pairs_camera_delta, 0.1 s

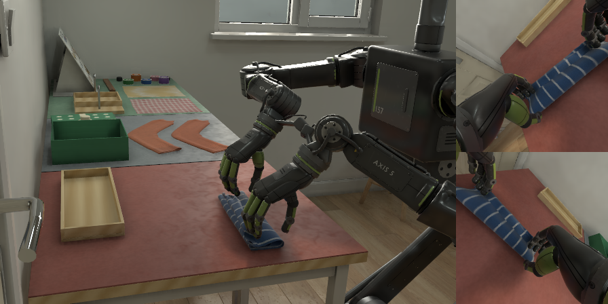R 37 85 1166, -3 95 32, -89 12 -44, 27, tips 15 26 124, 21 67 125, 4 68 125, -13 68 122, -27 71 109. L 83 147 982, -4 95 31, 99 -1 14, 45, tips 15 -17 124, 21 -77 125, 4 -76 125, -12 -77 122, -28 -79 110. Base. Camera 476, 4 -95 -31

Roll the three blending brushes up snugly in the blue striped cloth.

R: position x=-1 y=+13 z=+4 grip=+1 thumb thumb_x=+0 thumb_y=+0 thumb_z=+0 index index_x=+0 index_y=+0 index_z=+0 middle middle_x=+0 middle_y=+0 middle_z=+0 ring ring_x=+0 ring_y=+0 ring_z=+0 little little_x=+0 little_y=+0 little_z=+0 | L: position x=-1 y=+13 z=+4 rotation rx=+0.0 ry=+0.0 rz=+0.1 grip=+1 thumb thumb_x=+0 thumb_y=+0 thumb_z=+0 index index_x=+0 index_y=+0 index_z=+0 middle middle_x=+0 middle_y=+0 middle_z=-1 ring ring_x=+0 ring_y=+0 ring_z=+0 little little_x=+0 little_y=+0 little_z=+0 | base forward=+0 left=+0 turn_left=+0.0
